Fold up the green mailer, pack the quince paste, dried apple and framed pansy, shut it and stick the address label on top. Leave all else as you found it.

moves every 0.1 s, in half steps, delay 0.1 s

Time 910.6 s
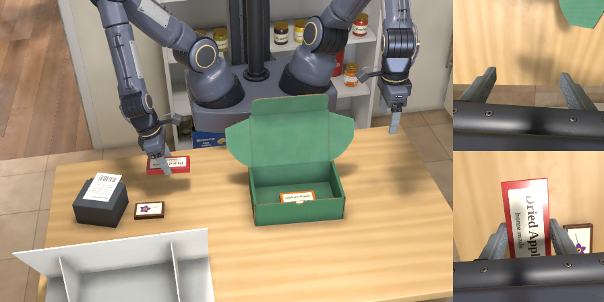C538 R446780588527596502504501400056e414659630 L596740579500600500494500600088e602648650

R585484422
R591482425
R599484444
R612484465
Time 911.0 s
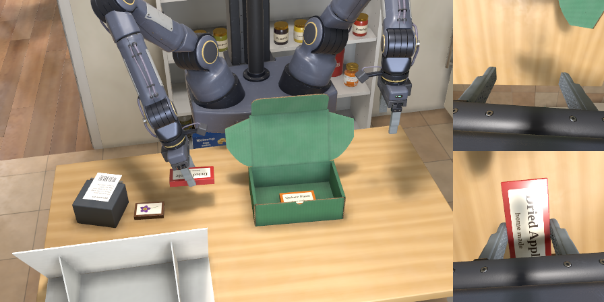C538 R465777572527596502505500400056e419662616 L596740579500600500494500600088e602648650

R614486486
R616486498
R620486501498498498500
R619488503
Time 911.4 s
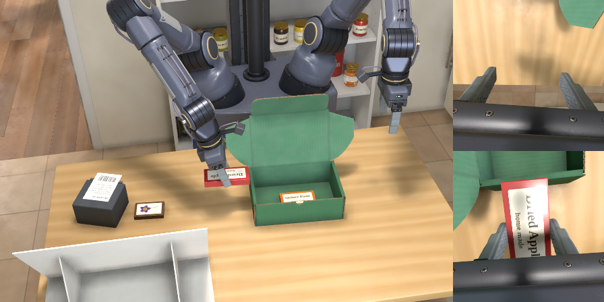C538 R490774568527596502505500400056e431662605 L596740579500600500494500600088e602648650

R621488503500498500500
R617488503
R615486504
R613492504
